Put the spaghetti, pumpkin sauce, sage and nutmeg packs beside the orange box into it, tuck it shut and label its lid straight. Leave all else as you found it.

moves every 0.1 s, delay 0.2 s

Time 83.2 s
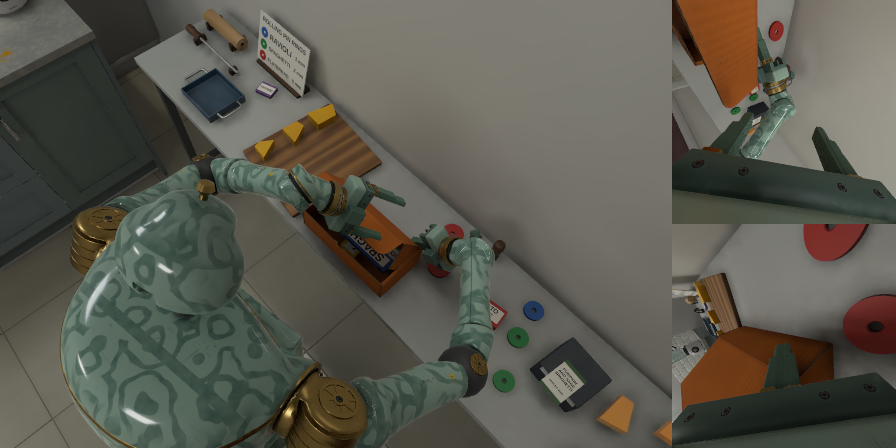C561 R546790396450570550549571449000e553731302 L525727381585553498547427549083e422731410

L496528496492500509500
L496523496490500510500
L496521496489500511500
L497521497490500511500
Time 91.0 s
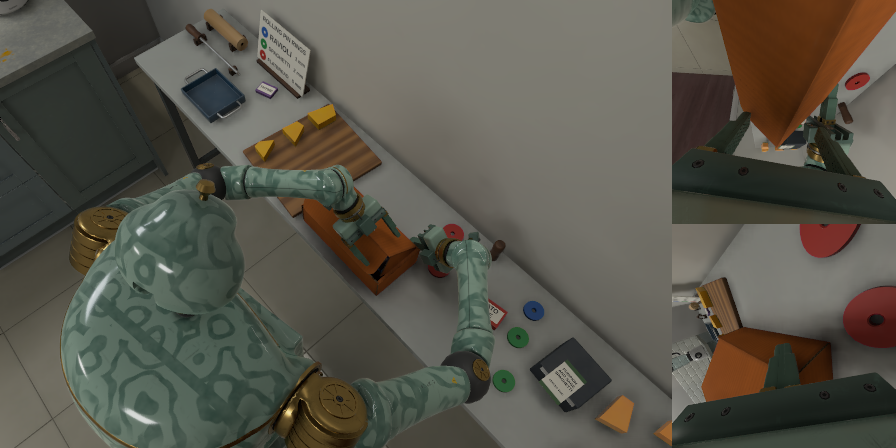C561 R545790396452570553546571447000e554731300 L524763382555577468572476566089e423735407

L505507505503500497490
R499500500 L503507503503500497500
L501507501503500497491
L499508500503500497500
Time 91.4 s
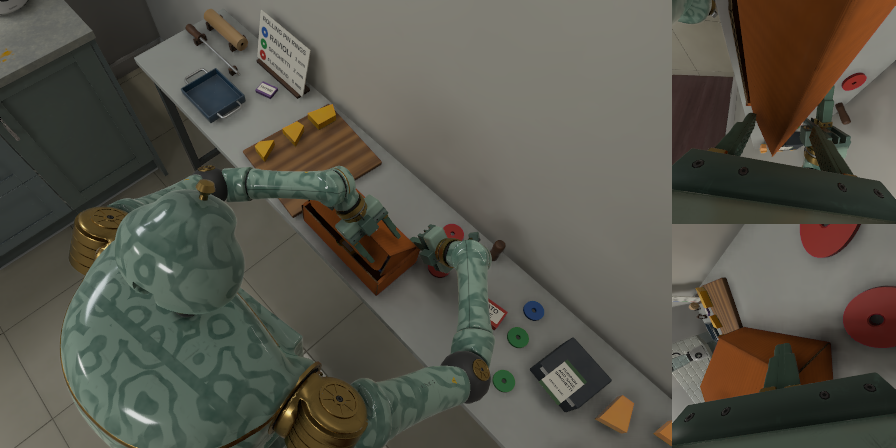C561 R545790396452570553546571447000e554731300 L526765383557576470571472565075e423736406

L498508499503500497500
L498505499
hold
hold
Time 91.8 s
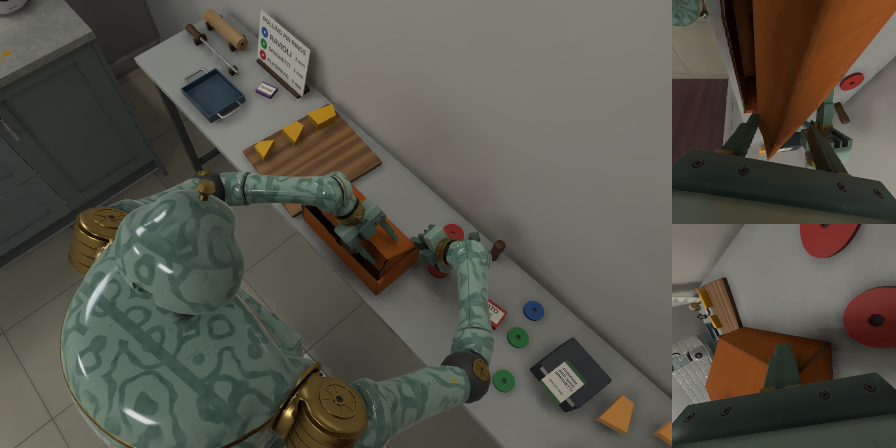C561 R545790396452570553546571447000e554731300 L526769383560575472570468564066e421738405

hold
L499505499501499498496
L498509498502499497493
L497510497503500497500
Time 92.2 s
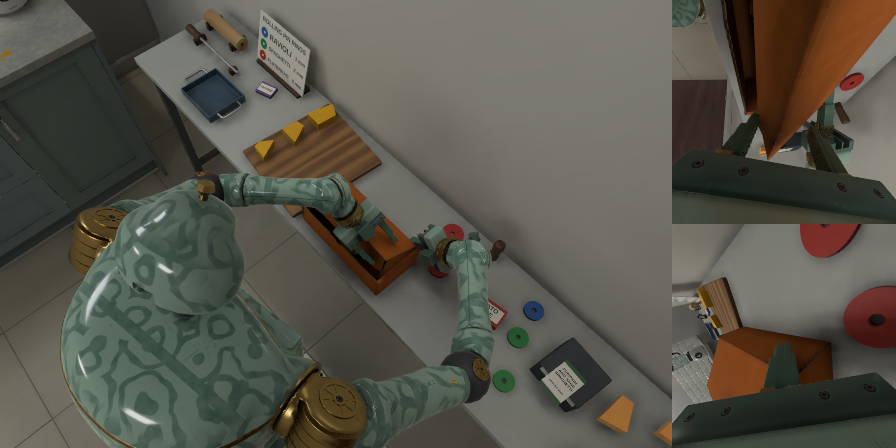C561 R545790396452570553546571447000e554731300 L525769383560575473570467563066e421739405

L497509497503500498516
L494506495501500500500
L490503492498500502514e494505497
L488502490497500503500
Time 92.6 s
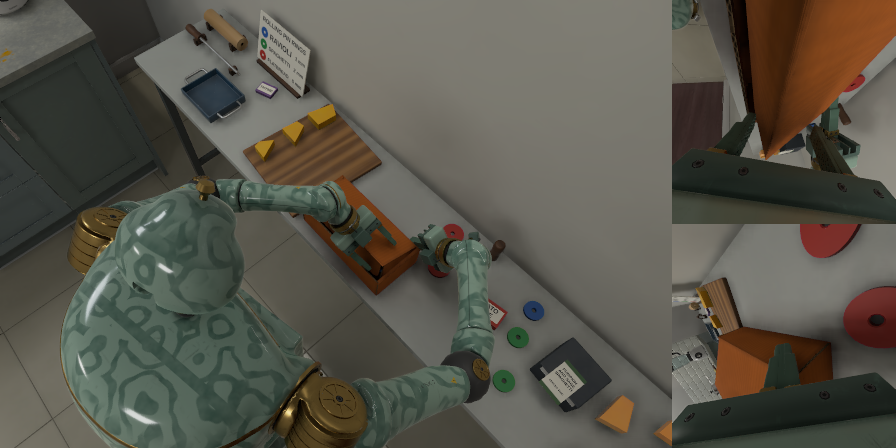C561 R545790396452570553546571447000e554731300 L524773382563574475569463563076e418742403

L488503489497500503500
L491509491
L493517494
L496520496
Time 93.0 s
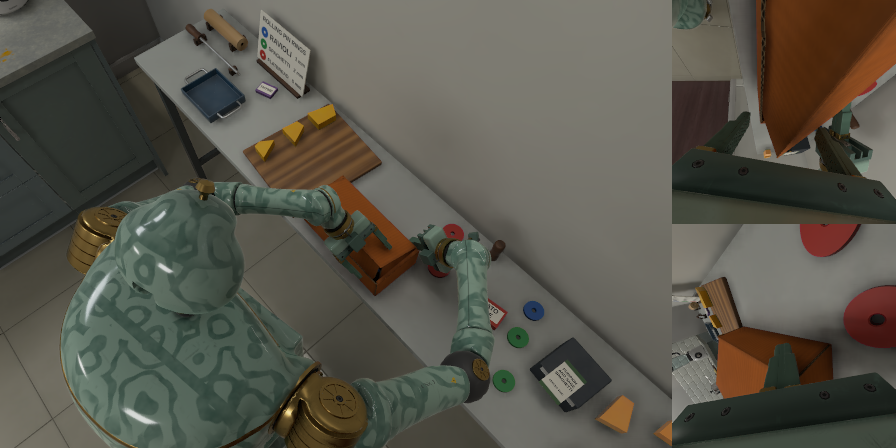C561 R545790396452570553546571447000e554731300 L519774378560575472570468564090e416743403

L497519498
L498516499500500500503
L499512499
L499506500
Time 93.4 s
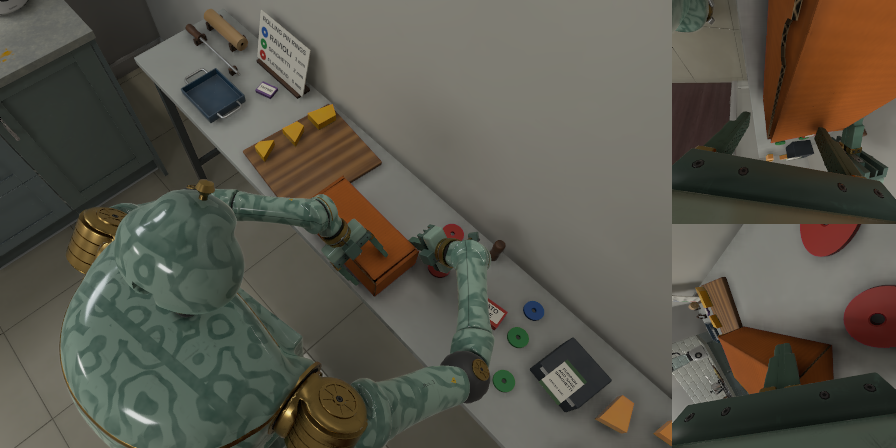C561 R545790396452570553546571447000e554731300 L518782377560575472570468564092e413746400

L499504500
hold
hold
hold
hold
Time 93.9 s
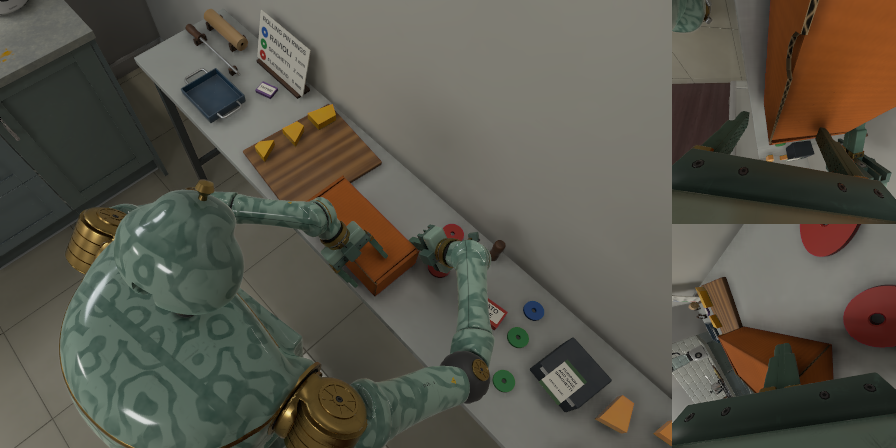C561 R545790396452570553546571447000e554731300 L518784377561574473569466564093e413747399

R509487497 L498488500
R519475493500502500510 L496473503499500502480
R528475486501509503506 L495464515498500500500
R531484479501515506500e515491466 L493467527498501498466
R532493473503520507506e512496457 L492475541497502497500
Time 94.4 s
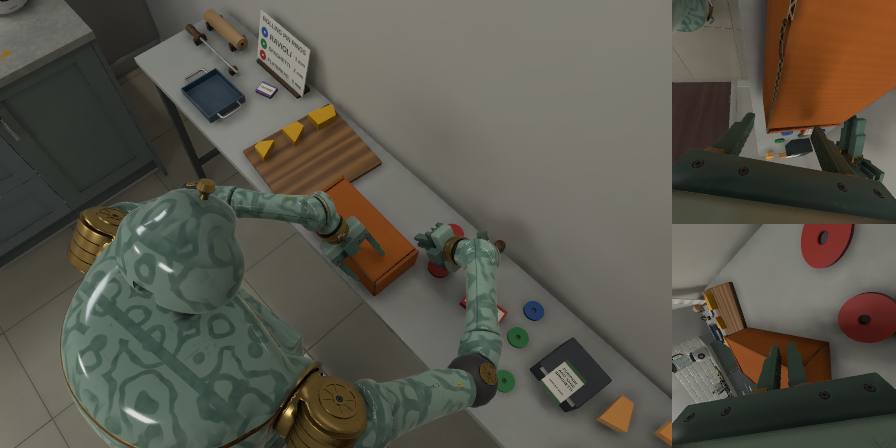C561 R550783394454570554545571446010e556728298 L517777378560575472570468564073e413745402

R530499471505523507507e507500452 L492484548496503496472
R528501469506523506500 L492488552496503495500
R527500467507522505503 L492489552496502495483
R526499465508521504500 L492489551496502495500
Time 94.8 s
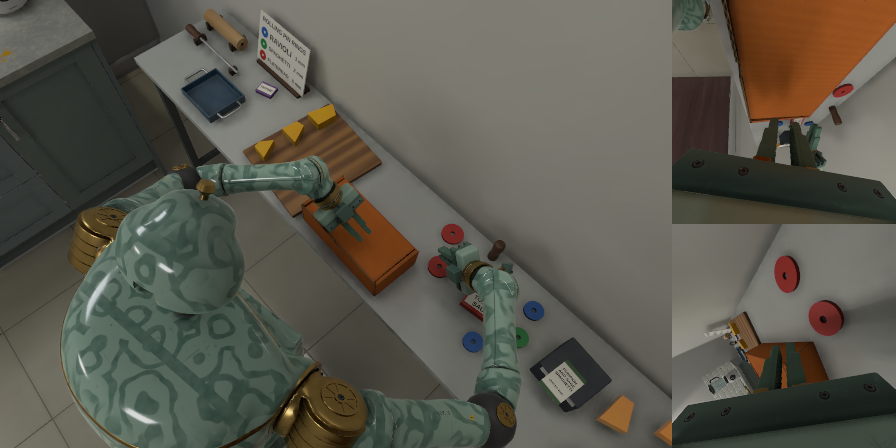C561 R563781382466563570520577440008e561726280 L514767396563571467570467563016e408739409

R525499463508521503500 L492489549497502495500
R525499461508521502500 L494491540498502496500
R525498459508520502505 L495493529498502497500
R524497457508520501500 L498496515
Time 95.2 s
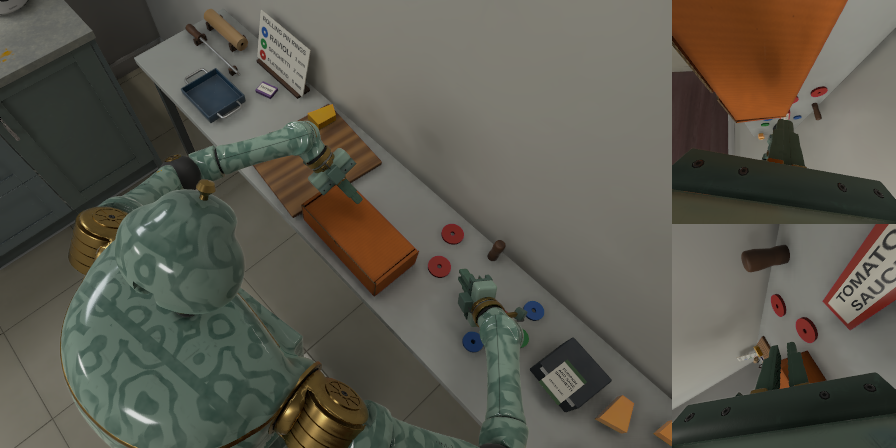C561 R574781367488554584498584446011e560725260 L510763418567564462570465563000e406734413

R523496455507520501503 L499499505
R522496453506520500500
R523496451506521499503
R523496449505521499500
